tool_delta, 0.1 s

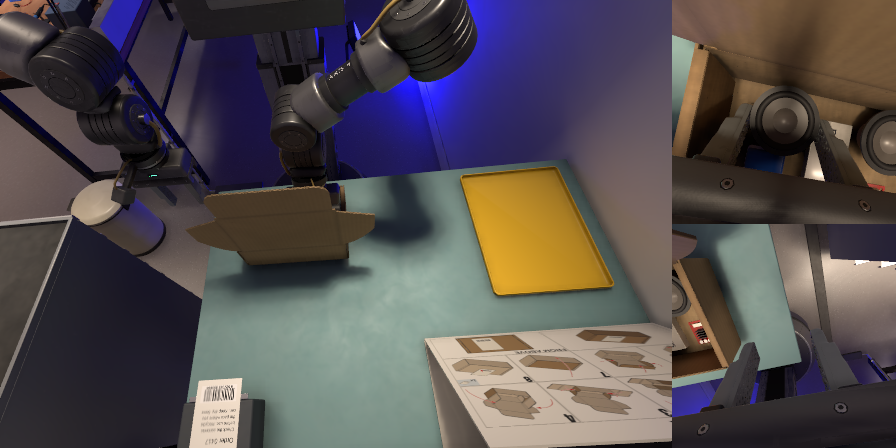R -354 526 371, 0 100 0, -100 0 -4, 50. L -95 639 326, 1 89 -46, -100 0 -3, 60. Base. Camera 1522, -8 87 49, 100 9 0

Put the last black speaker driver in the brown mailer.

R500500500 L500500500500500500510 B500500500
